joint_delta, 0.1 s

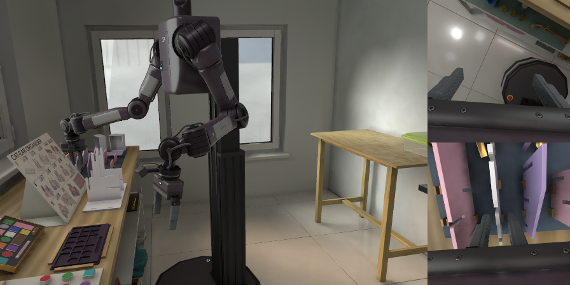R joints 24 11 12 55 34 -78 52, 517 -468 815, -4 -20 -98, -98 19 0, 26. L joints -31 -9 43 116 -61 -68 30, 245 370 833, 17 3 -99, 17 -99 0, 110. Torso joints 850. Base. Camera 402 1220 1251, -34 -91 -22, -93 36 -3

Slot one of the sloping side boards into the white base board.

R501500500498500500500474 B500500500
